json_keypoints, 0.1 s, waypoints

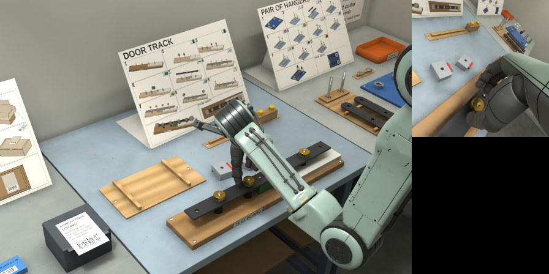R 518 29 952, 0 1 -100, 48 -88 -1, 53, tips 20 22 148, 30 94 150, 8 94 149, -13 48 79. Base. Camera -367 664 1812, 71 -41 -57, -48 -88 4
{"arm": {"points": [518.0, 28.3, 1072.0, 500.1, 60.9, 952.2, 535.2, -3.1, 951.8], "thumb": [19.6, 21.9, 148.5], "index": [30.3, 94.1, 150.1], "middle": [7.8, 93.9, 149.5], "ring": [-13.2, 48.1, 78.7]}, "base": [0.0, 0.0, 0.000]}

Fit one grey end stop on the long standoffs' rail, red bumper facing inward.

{"arm": {"points": [564.9, 25.6, 1061.6, 531.1, 51.4, 941.7, 597.9, -0.3, 941.5], "thumb": [19.4, 14.3, 148.5], "index": [30.4, 97.8, 150.1], "middle": [7.9, 98.4, 149.5], "ring": [-13.2, 48.0, 79.5]}, "base": [-0.1, 0.0, 0.001]}
